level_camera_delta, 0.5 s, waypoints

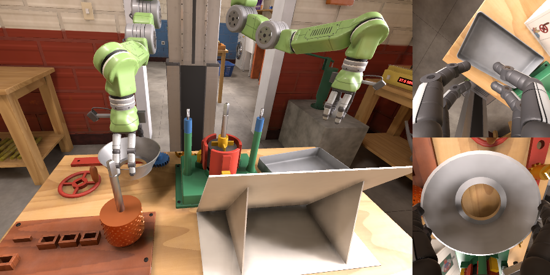R -201 360 503, 0 100 1, -13 -1 99, 126, tips 19 -88 137, 18 88 137, -18 88 137, -18 -88 137. L 442 269 642, 0 100 0, -67 0 -74, 34, tips 18 26 147, 18 -24 147, -18 -25 147, -18 25 147. Base. Camera 490, 3 50 86, 100 -5 0

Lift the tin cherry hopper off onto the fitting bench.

R500572500499500500499t500511505i500479509m500480508r500525510 L500501500500498500501i500500500m500500500r500500500 B501500500
